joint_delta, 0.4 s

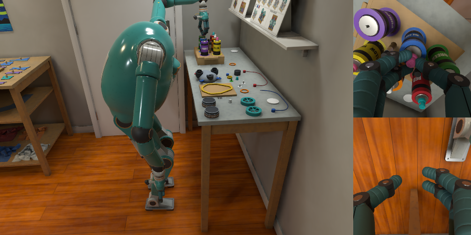R joints 8 35 -61 64 4 -28 -25, 41 -310 314, -1 -1 -100, -1 100 -1, 30, tips 0 -24 145, 12 23 147, -12 23 147. L joints 74 119 -53 89 115 -90 -64, 388 570 1015, 2 -4 -100, -49 87 -5, 1, tips 0 12 144, 12 -8 146, -12 -5 146. Torso joints 412. Base. Camera 140 -1322 1435, 1 86 -51, 100 -4 -4

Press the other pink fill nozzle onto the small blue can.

R499502502506498497501499t500500500i500500500m500500500 L538515452504522525483499t500487495i500512495m500511495 T499 B500500500
